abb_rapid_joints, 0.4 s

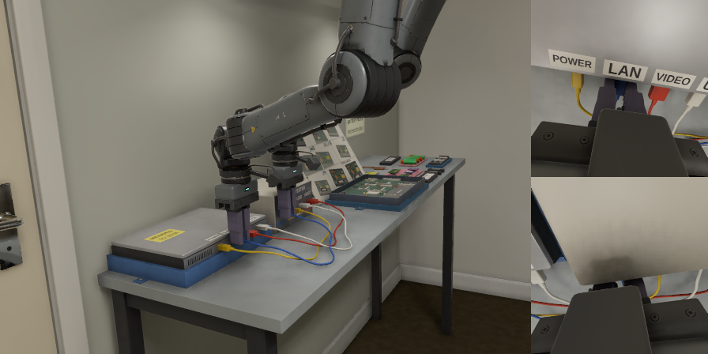R joints 22 11 -47 65 -57 -61 96, 400 -73 53, 0 0 -100, 1 -100 0, 14. L joints 1 3 -18 78 -16 -78 34, 399 137 53, 0 0 -100, 1 -100 0, 14. Torso joints 712. Base. Camera -188 931 374, 53 -82 -19, -84 -53 -6
T_ROB_R: MoveAbsJ [22.4,11.2,-47.2,65.3,-56.9,-61.1,96.1], vmax, fine, tool0;
T_ROB_R: g_MoveTo 14.0;
T_ROB_L: MoveAbsJ [1.1,3.3,-17.7,78.3,-16.3,-77.7,34.1], vmax, fine, tool0;
T_ROB_L: g_MoveTo 14.0;
Set_torso [711.8];
Set_base [0.0,0.0,0.0];

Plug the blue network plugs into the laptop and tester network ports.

T_ROB_R: MoveAbsJ [22.5,11.2,-47.1,65.2,-56.9,-61.1,96.0], vmax, fine, tool0;
T_ROB_R: g_MoveTo 25.0;
T_ROB_L: MoveAbsJ [1.3,3.3,-17.6,78.1,-16.3,-77.8,34.0], vmax, fine, tool0;
T_ROB_L: g_MoveTo 25.0;
